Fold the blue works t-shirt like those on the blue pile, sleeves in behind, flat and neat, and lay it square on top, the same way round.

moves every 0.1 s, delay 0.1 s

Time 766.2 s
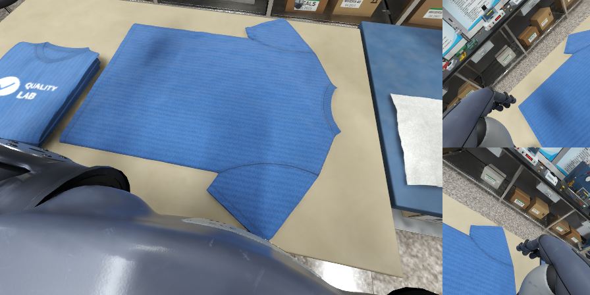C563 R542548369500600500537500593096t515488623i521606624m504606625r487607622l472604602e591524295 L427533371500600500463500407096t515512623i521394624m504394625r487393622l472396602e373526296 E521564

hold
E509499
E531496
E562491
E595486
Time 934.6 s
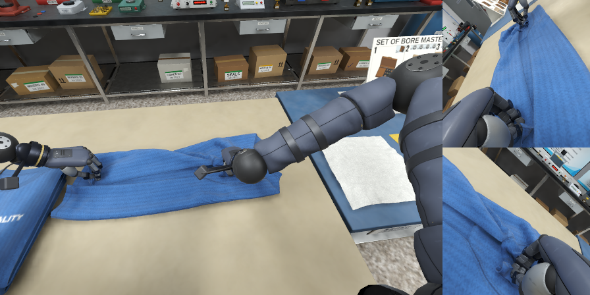C548 R506625343499600506483494598000t515550619i517562626m504557625r488554622l472555609e581538324 L399627341505600503411506455000t515452621i521443626m504451623r488451622l472449609e365572254 E493549

R501491500 L499494500500499499500
R501485501501500500500 L498490502500498499500r500501499
R501482502502499500500 L498487503500497500500
R501480504e505484495 L498486504500497500500
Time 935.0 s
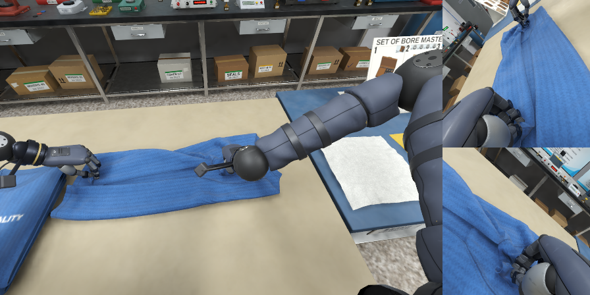C548 R506621343499600506483494598000t515550619i517562626m504557625r488554622l472555609e582536323 L398624341506600503411506454000t515452621i521442626m504450623r488451622l472449609e365572254 E493549

R501478505501499501500e505482494 L498486505500497500500
R501476506502499501500 L496485506501496499500
R501475508503498501500 L495484508501494499500
R501475511503498501500 L495485510501493498500
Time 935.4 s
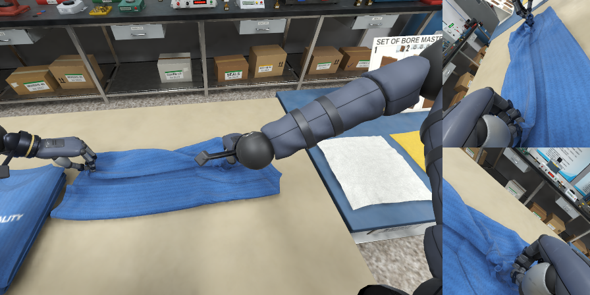C548 R507612345498600509482491598000t515550619i517562626m504557625r488553622l472555609e585529321 L397618344506600504414507450000t515452621i521442626m504450623r488452621l472449609e365570254 E493549

R501475515504498501500 L494484513502493498500
R501475518504498501500e508486492 L492485515502493498500
R501475520504497501500e507485491 L492486516502493498500
R501477522505497501500 L492489517502493498500
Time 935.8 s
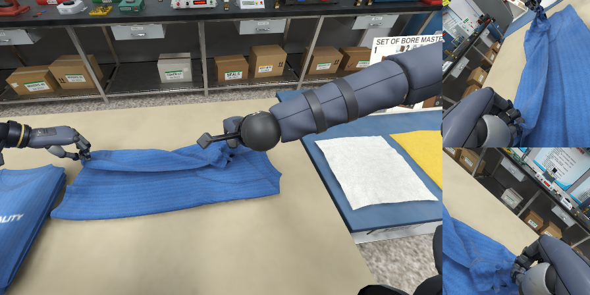C548 R507601352497599514479485597000t515550619i517562626m504557625r488553622l472555609e588523317 L394611349508599507420511441000t515451621i521442626m504450623r488452621l472449609e365569256 E493549

R501481523505498501500 L491493517502493498500
R500484524505498501500 L491496517502493498500
R500486524505498502500i503474489 L491498517502494498500
R500487524506499502500 L491499517503495498500
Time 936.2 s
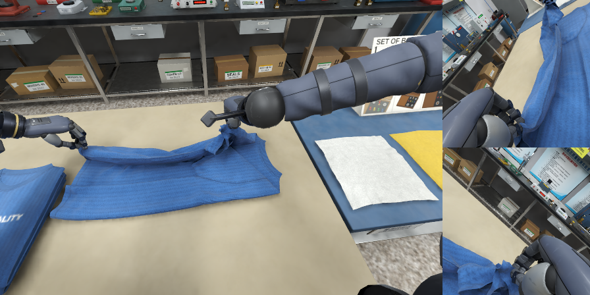C548 R508592362495598521475478594000t515550619i517562626m504557625r488553622l472555609e591520315 L391607357511599510427515433000t515451621i521442626m504450623r488452621l472449609e366570260 E493549

R500489524506499502500e500499500 L491499516503495498500
R500490524505499501500 L491500515502495498500
R499492524504499501500r500499500 L492500515502495498500
R499494522504499502500 L493500514502495499500
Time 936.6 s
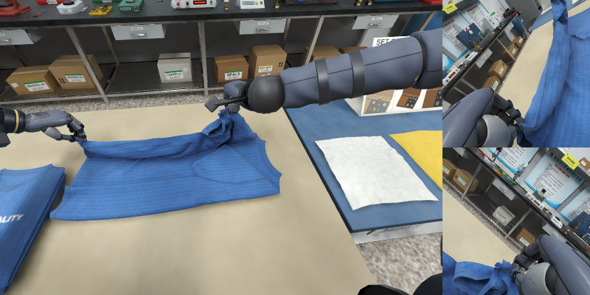C548 R508587373492595529474470592000t516550619i519562626m504557625r488553622l472555609e591520315 L387607365513598514433520428000t515451621i521442626m504450623r488452621l472449609e368572264 E493549

R500495520504499502500 L493500513502496499500
R500496518504500501500 L494500511502497499500
R499497516504500501500 L495499510502497499500
R499499510 L496499506
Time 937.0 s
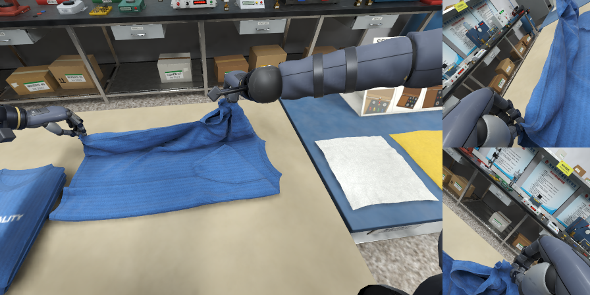C548 R507584382490593534474464590000t516550619i519562626m504557625r488553622l472555609e591522316 L384607370515597518438523425000t515451621i521442626m504450623r488452621l472449609e370573268 E493549

R500499504 L498500502500499500500
hold
hold
hold
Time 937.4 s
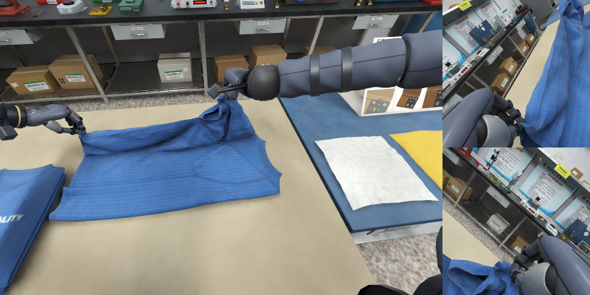C548 R507584385489593536474463589000t516550619i519562626m504557625r488553622l472555609e590523316 L383607372515597519440524424000t515451621i521442626m504450623r488452621l472449609e371573269 E493549

L500500500
Ll500501500
hold
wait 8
R500500506501500500500e497499501 L498500503501499499500
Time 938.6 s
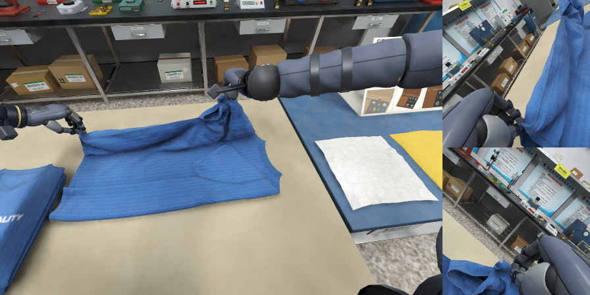C548 R507584385489593536474463589000t516550619i519562626m504557625r488553622l472555609e590523316 L383607372515597519440524424000t515451621i521442626m504450623r488452621l472450609e371573269 E493549

R499500512503500501500e496502502 L496501506502498499500
R497500517505500502500e495506504 L495501509502497499500
R497501520505500502500 L495502510503496498500
R497501523506500502500 L495503511504495498500
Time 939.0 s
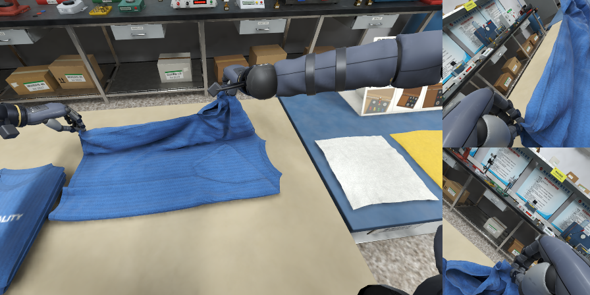C548 R507584391488591541474458587000t516550619i519562626m504557625r488553622l472555609e589524317 L382607375516596522443527423000t515451621i521442626m504450623r488452621l472450609e372573271 E493549

R498501524507500502500 L494504511504495498500
R497501525507500502500 L494505512504495498500
R497501526508500502500 L494506513504494497500
R497502527508500502500e491515507 L493506513504494497500e504503506
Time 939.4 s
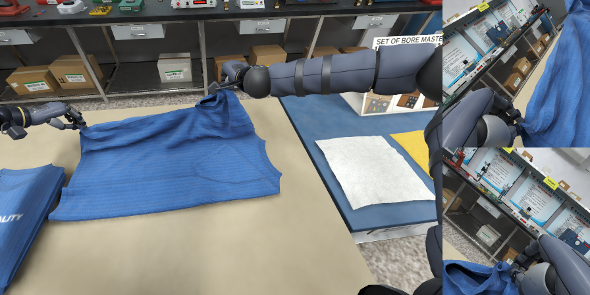C548 R505584403485586549476449582000t516551619i519562626m504557625r488553622l472555609e586530320 L379609381517594529450534420000t515451621i521442626m504450623r488452621l472450609e374576273 E493549

R497504526507500503500e490516507 L494507512504495498500
R496508525507500503500e490521507 L495507512505495498500
R496512524507500502500e489525507 L495509511505494498500
R496515522507500502500e488524506 L496510510505494498500
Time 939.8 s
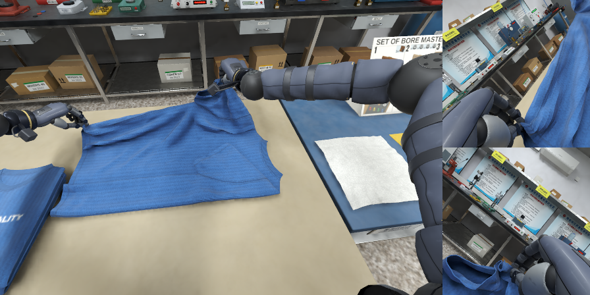C548 R504587414483580558477440576000t516551619i519562626m504557625r488553622l472555609e582538324 L377613387519591536458541419000t514451621i521442626m504450623r488452621l472450609e376578275 E493549

R497516521507500502500e487526506 L496511509505495498500
R497517518506500502500 L497510508504496499500
R497516515505500502500 L498509507503496499500
R497514512504500501500 L498508506503497499500
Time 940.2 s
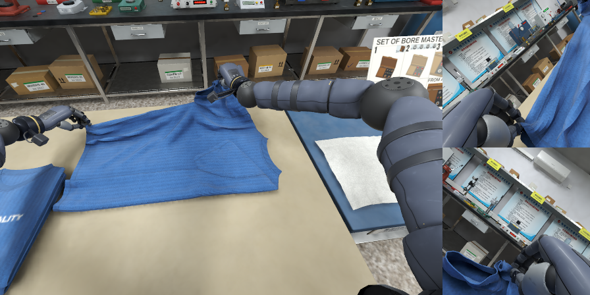C548 R502594423481574565479432571000t516551619i519562626m504557625r488552622l472555609e577549326 L376617391518588543465547419000t514451621i521442626m504451623r488452621l472450609e379582277 E493549

R499511510503500501500 L499507504503498499500
R499506505502500501500 L498504502
R500502501 L500501501500499500500
L501499500
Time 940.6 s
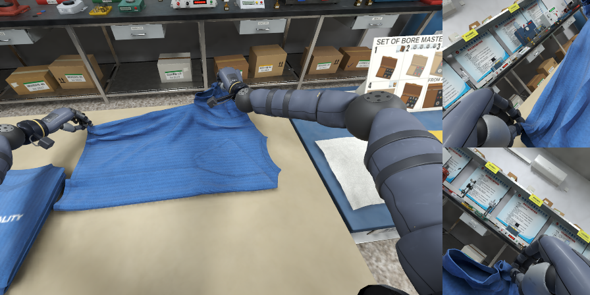C548 R501598427480571567479430568000t516551619i519562626m504557625r488552622l472555609e573556326 L375620393518587547468550419000t514451621i521442626m504451623r488452621l472450609e381584278 E493549

hold
hold
hold
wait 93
R500501496499501500500 L500499499499501500500
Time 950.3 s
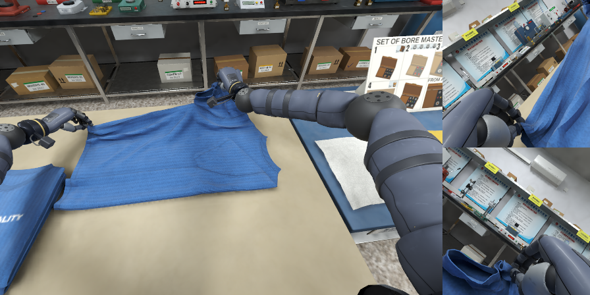C548 R502598427480571567479430568000t516551619i519562626m504557625r488552622l472555609e573556326 L375620393518587546468550419000t514451621i521442626m504451623r488452621l472450609e381584278 E493549

R500502493498501499500 L501499498498502500500
R500503491497500499500 L501498497498502501500
R500503489497500499500 L501498496498502501500
R500503487496501499500 L501498495497503501500
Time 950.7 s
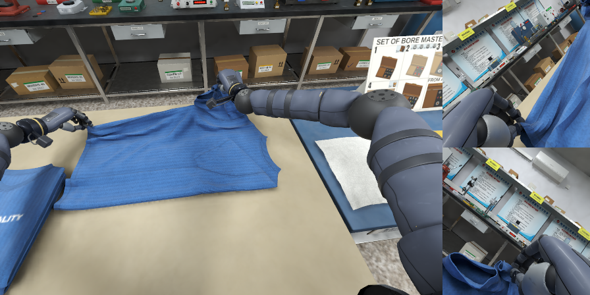C548 R501599424481573565479432570000t516551619i519562626m504557625r488552622l472555609e574555326 L375619392518588544466547419000t514451621i521442626m504451623r488452621l472450609e380583278 E493549

R500504485495501498500e505489499 L501499495496503502500
R501503484495500498500e506487499 L501499495496503502500
R501502484495500498500e506489499 L502497495496503501500
R501502482495501499500e506490499 L502497495496504502500
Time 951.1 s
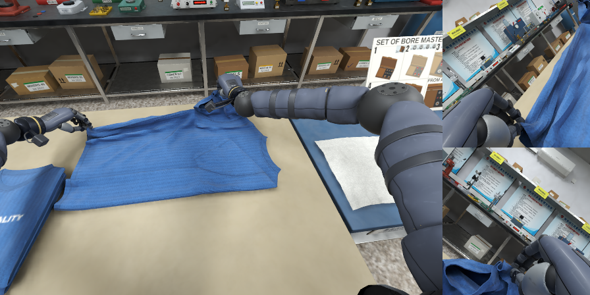C548 R502601417483578560478438575000t516551619i519562626m504557625r488552622l472555609e577551326 L376619389518591538461542418000t514451621i521442626m504451623r488452621l472450609e380581278 E493549

R501501481495501499500 L502498495497505502500
R501500480494501498500 L502498495497505502500
R501500480494501498500 L502497494496505502500
R501501479494500498500 L501497494496506502500
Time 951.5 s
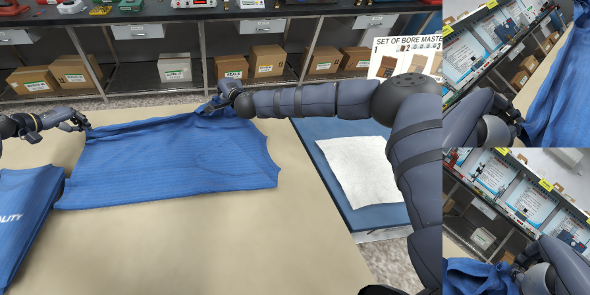C548 R502601408486583554478444580000t516551619i519562626m504557625r488552622l472555609e579546325 L377618387518593532454536419000t514451621i521442626m504451623r488452621l472450609e379579279 E493549

R502500479493500498500 L501498494496506502500
R503501478493501498500e506486497 L502499494496506502500
R502501478494501498500e503487498 L502499494496506502500
R502502478494501498500e503490498 L502499493497506502500
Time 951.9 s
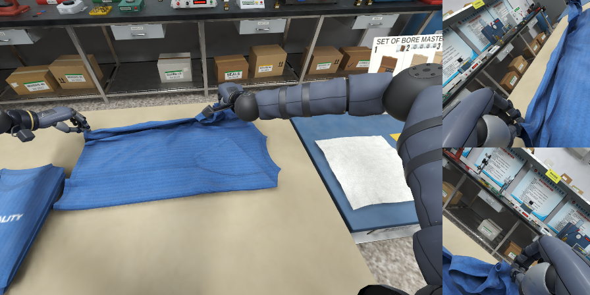C548 R503602398488588546478453585000t516551619i519562626m504557625r488552622l472555609e582542324 L377617384517595524445530422000t514451621i521442626m504451623r488452621l472450609e379576281 E493549

R502503478493501498500e506492497 L502500493497506503500
R503504478493501498500e506493497 L501500492497506503500
R503504478494501499500e503493498 L502500492497506502500
R502505478494501499500 L501502492497506502500
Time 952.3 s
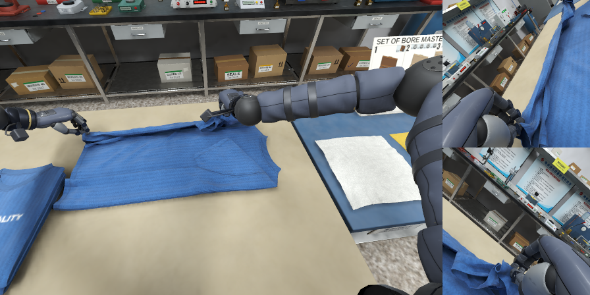C548 R504603388491592537478462590000t516551619i519562626m504557625r488552622l472555609e584538323 L378617381515597519437524426000t514450621i521442626m504451623r488452621l472450609e379574282 E493549

R502505479494501498500 L501502492497506503500
R502506481493501498500 L502501493497506503500
R503506481494501498500 L502501493497506502500
R503506482494501499500 L502502493497505502500
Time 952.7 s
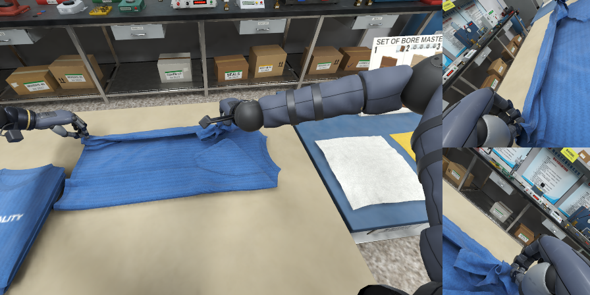C548 R505606379494596528479471593000t516551619i519562626m504557625r488552622l472555609e585537322 L378618377513598513430518431000t514450621i521442626m504451623r488452621l472450609e379573283 E493549

R502507482494501499500 L501502493498505502500
R501507483495501498500e499496500 L501502494498505502500
R501508484495501498500e499495500 L501502494498505502500
R501507486495501499500 L501502495498505502500
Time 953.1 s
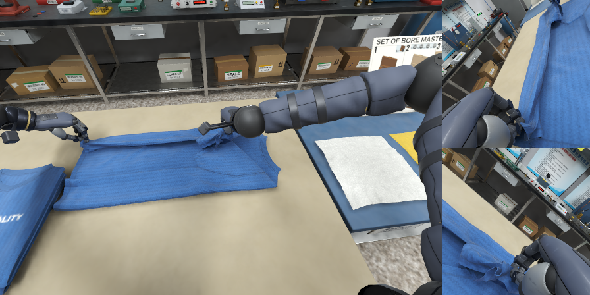C548 R505609371496598521480479596000t516551619i519562626m504557625r488552622l472555609e586536322 L379619374511599509424514436000t514450621i521442626m504451623r488452621l472450609e380573284 E493549

R502507488496501499500 L501502495498504502500
R502507488496501499500 L502502496499504502500
R502506489496501499500 L501502496499504502500
R501505491 L501502496499503501500
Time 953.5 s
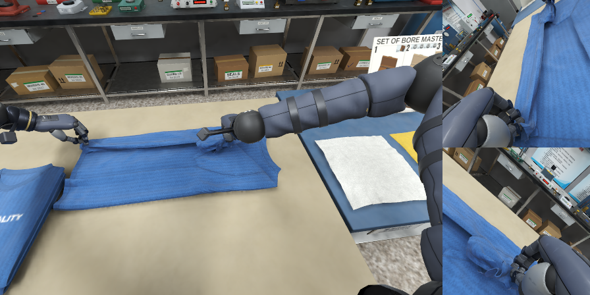C548 R506612365497599514481485597000t516551619i519562626m504557625r488552622l472555609e586536322 L379620372508599506420510441000t514450621i521442626m504451623r488452621l472450609e380572284 E493549

R501505493498500500500 L501502497499502501500
R500503495498500500500
hold
hold
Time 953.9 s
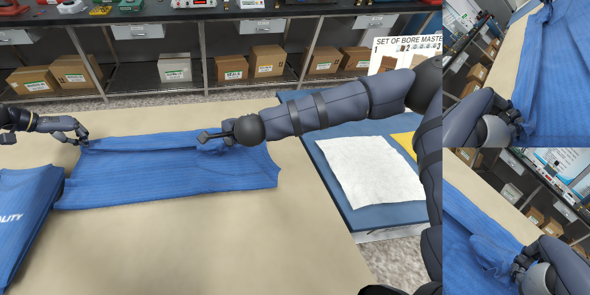C548 R506614362498599512482488598000t516551619i519562626m504557625r488552622l472555609e586537322 L379621371507600505418508443000t514450621i521442626m504451623r488452621l472450609e380572284 E493549

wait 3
R501501498 L500500498500501500500
R502503496499501500500 L500502497
R503505494498501499500 L500503496500502501500
R503506494498501499500 L500503495500502501500
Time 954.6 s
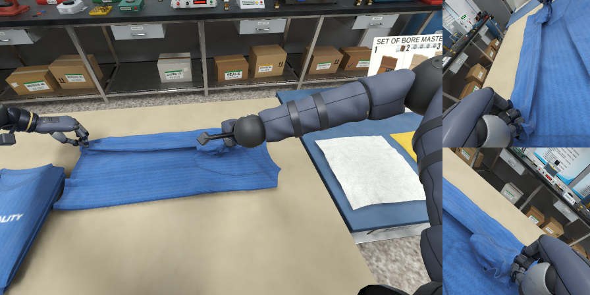C548 R507615362498599511482489598000t516551619i519562626m504557625r488552622l472555609e586537322 L379621370507600505418509444000t514450621i521442626m504451623r488452621l472450609e380572284 E493549

R502507493498501500500 L500503495499502501500
R502507492497501500500 L500504494499502500500
R503508492497500499500e500500500 L501504494499502500500
R503508492498500499500e500500500 L500504494499502501500
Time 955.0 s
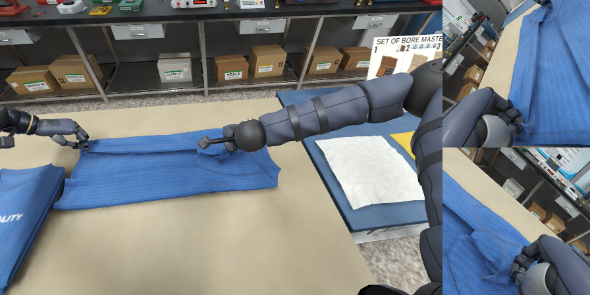C548 R508618358498600508483492598000t516551619i519562626m504557625r488552622l472555609e586538322 L379623368506600504416507447000t514450621i521442626m504451623r488452621l472450609e379573283 E493549

R502508492498500500500e500502501 L500504495e497499496
R502507494498500500500 L500504495500501501500
R502506495 L501503496500501501500
R501505496499500499500 L501502497
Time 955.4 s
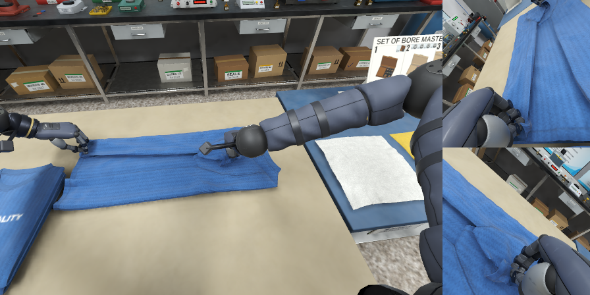C548 R509621355499600505483495598000t516551619i519562626m504557625r488552622l472555609e586539322 L379625366505600503415506448000t514450620i521442626m504451623r488452621l472450609e378573281 E493549

R500503498 L500501498
R500501500499500500500
hold
hold
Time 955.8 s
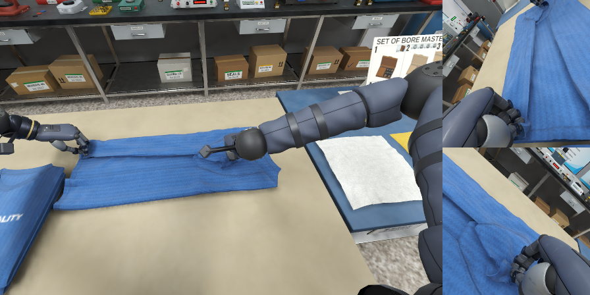C548 R509623354500600503483497598000t516551619i519562626m504557625r488552622l472555609e586540322 L379625365504600503414505449000t514450620i521442626m504451623r488452621l472450609e377574280 E493549

hold
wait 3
R500500498t504524485i501475489 Lt506473482i498526488l500499500
Rt502512494i501483494m500496497r499505500l500505500 L499500499t504485491i499516493m500500499r499494501l499494501
R501500498t500489503i502498498m500506499r499512500l500512500 L498500499t502509501i499500498m500488502r500489501l498485501
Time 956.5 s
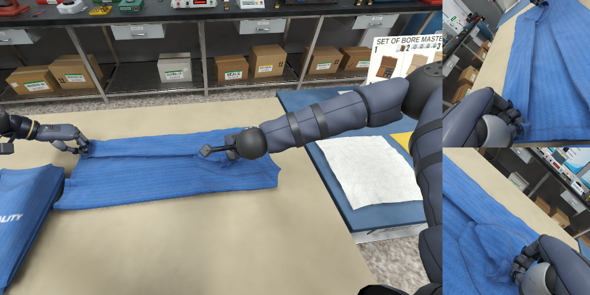C548 R509623354499600503483497599000t516551619i519562626m504557625r488553622l472555609e586540322 L379625365504600503414505449000t514450620i521442626m504451623r488452621l472450609e377574280 E493549

R501500497t499474505i502507499m500513500r500516500l500512500 L498500499t501524504i499490499m500483502r500480500l499481500
Rt498470506i501508500m500514501l498513500 L498499499t501528505i498488500m500486502r500483500l501485499
R500500498r500508500l500509500 Lt500524503i499488500m500489501r500489500
R501499498t499491501i500504500m500503500r500504500 L498500499t500509501i500496500l501496499
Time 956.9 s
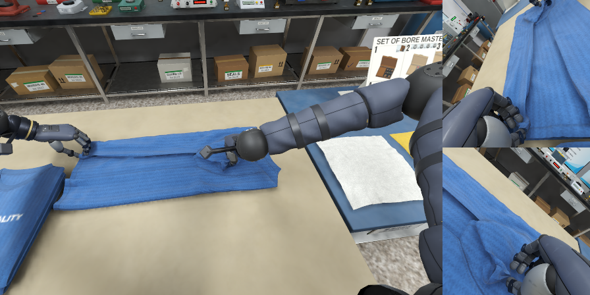C548 R509623353499600503483497599021t516531623i521567625m504568625r488567622l472567609e587540322 L379625364504600503414505449018t515468624i521434625m504436625r487434622l471432610e377574280 E493549

R501499498t500499500 L498500499t500501500
R500500498 L499500498t500498500
R500500498 L499499499
R500500497t500501500 L498500499
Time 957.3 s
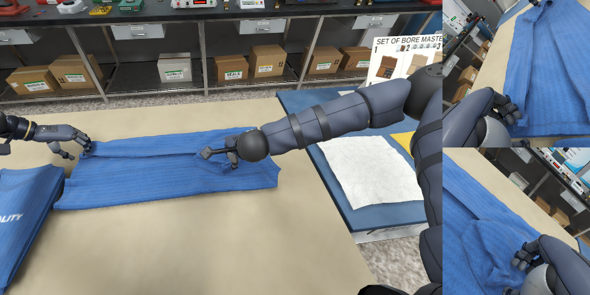C548 R509623352499600503483497599033t515522625i521571625m504571625r487571622l472573609e587540322 L378625364504600503414505449031t515477624i521430625m504431625r487430622l472428609e377574279 E493549

L498500499
R501500498
R501500498 L499499499
hold
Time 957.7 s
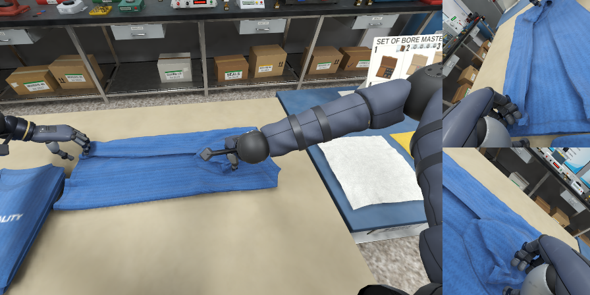C548 R509623351500600503483497599032t515523625i521571625m504571625r487571622l472573609e587540322 L377625364504600503414505449030t515476624i521430625m504431625r487430622l472428609e377573279 E493549

R500500499
hold
hold
R500495500 L497500500
R500490499 L495500500
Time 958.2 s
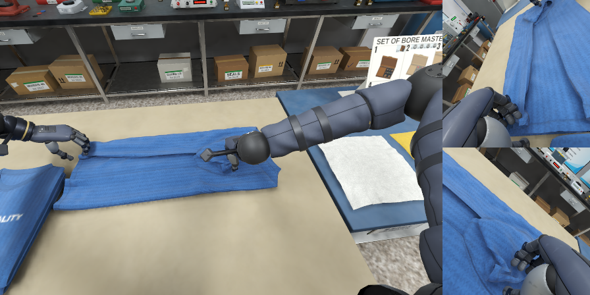C548 R509623351500600503483497599032t515523625i521571625m504571625r487571622l472573609e587540322 L377625364504600503414505449030t515476624i521430625m504431625r487430622l472428609e377573279 E493549

R500488499 L494500500
R500488499 L494499500
R501489499 L494499500
R501489500t500495500i500504501m500504501r500504500l500504500e502491498 L494498500t500504500i500496500m500495500r500495500l500496500
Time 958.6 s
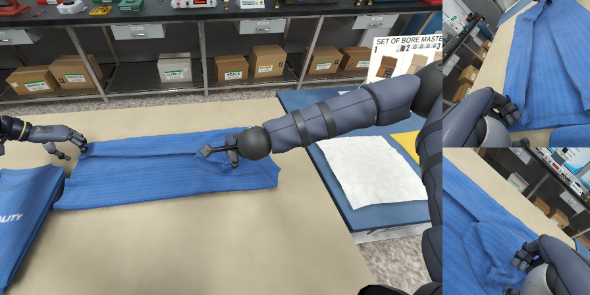C548 R509618351499600503483497599032t515523625i521571625m504571625r487571622l472573609e588538321 L374625364505600503414505449030t515476624i521430625m504431625r487430622l472428609e377573280 E493549

R503492501t500487500i500513501m500513501r500513500l500513500e501492498 L495490500500496500500t500506500i500494500m500494500r500494500l500494500
R505495502t500487500i500513500m500513500r500513500l501511500 L496480499500492500500i500495500
R507496503 L497477497500490500500
R507496504500501500500l500503499 L498478497500488500500
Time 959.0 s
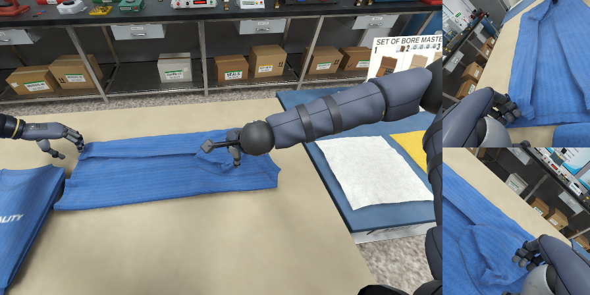C548 R511615351500600503483497599052t515513625i521581626m504581626r487581622l472584610e590535320 L372621364504600503417505444040t515481624i521425625m504426625r487425622l472423609e376571279 E493549

R507497505 L499481497500487500500
R507497505 L501485495500486500500
R508497505l500501500 L503488492500485500500
R509496505 L505488489500484500500
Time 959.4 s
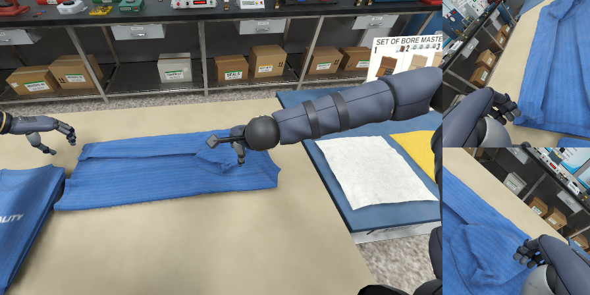C548 R514613353500600503484497599059t515510625i521584625m504584625r487584622l472586609e592534318 L372613362503600503430505429042t515482624i521425625m504425625r487424622l472422609e370570270 E493549

R509496505 L507489485500484500500
R508497505 L508490483500484500500
R508498506500501500500 L509492481500483499500
R508499507 L511493480500483499500
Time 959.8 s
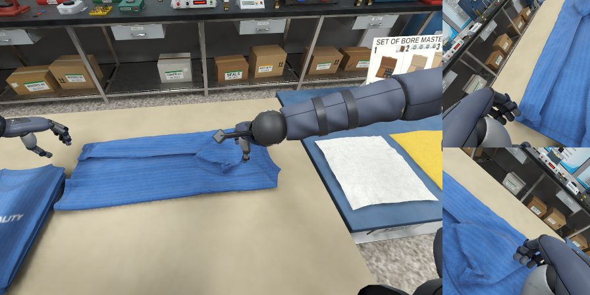C548 R517612355500600503484497599060t515510625i521584625m504584625r487584622l472587609e596534316 L374608356502600504449504414042t515482624i521425625m504425625r487424622l472422609e364566256 E493549

R509499507 L511495481500483500500
R509499507 L510497482500482500500
R509500507500501500500e503497497 L510499483500482499500
R509501508 L510499484500482499500
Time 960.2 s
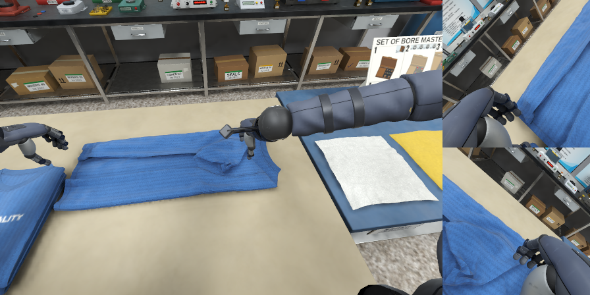C548 R521611358500600503485497599060t515510625i521584625m504584625r487584622l472587609e599534315 L378606348501600505474505404042t515482624i521425625m504425625r487424622l472422609e360559244 E493549

R510501510500501500500 L509500485500482500500
R510501510 L509500486500482500500
R510501510500501500500 L509500486499482499500
R509502509 L509500486499482499500
